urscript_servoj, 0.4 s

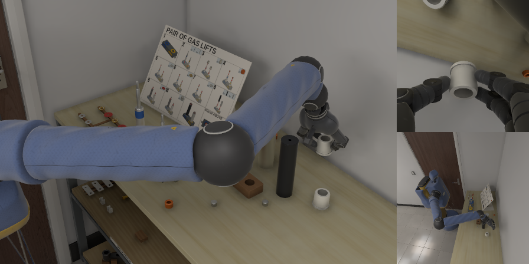R joints 115 59 -118 89 -54 5 17, 947 -507 148, 49 14 -86, -26 97 1, 35, tips 0 -30 176, 15 27 178, -15 28 178. Torso joints 551. Base. Camera -178 -1323 1114, 51 64 -57, 78 -62 0
servoj([2.0122, 1.0247, -2.0640, 1.5496, -0.9435, 0.0837, 0.3012])
rq_move(196)
set_thumb([0.000, -0.030, 0.176])
set_index([0.015, 0.027, 0.178])
set_middle([-0.015, 0.028, 0.178])
set_torso([0.551])
set_base([0.000, 0.000, 0.0000])

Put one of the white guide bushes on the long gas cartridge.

servoj([2.1026, 1.0007, -2.0426, 1.7183, -1.0439, 0.0276, 0.5131])
rq_move(221)
set_thumb([0.000, -0.017, 0.172])
set_index([0.015, 0.016, 0.175])
set_middle([-0.015, 0.017, 0.175])
set_base([0.000, 0.000, -0.0003])
